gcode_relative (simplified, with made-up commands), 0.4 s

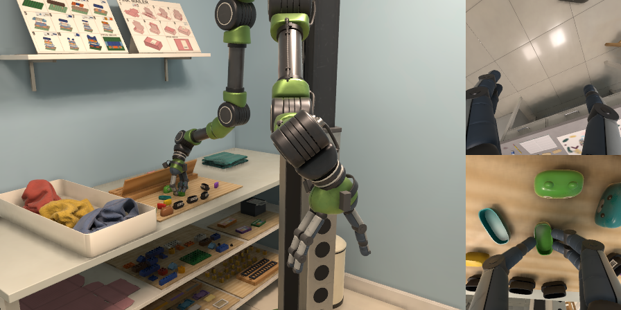R 276 -462 29, 0 0 -100, -72 -69 0, 24, tips 0 -20 145, 12 20 146, -12 21 146. L 253 740 270, 0 0 -100, -100 0 0, 126, tips 0 75 145, 12 -74 147, -12 -74 147. Base. Camera 662 1355 632, -33 -92 -23, -94 34 -1

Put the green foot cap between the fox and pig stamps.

T1 G91 G1 X0.3 Y-14.1 Z37.0 A0.0 B0.1 C-6.3 S9.0
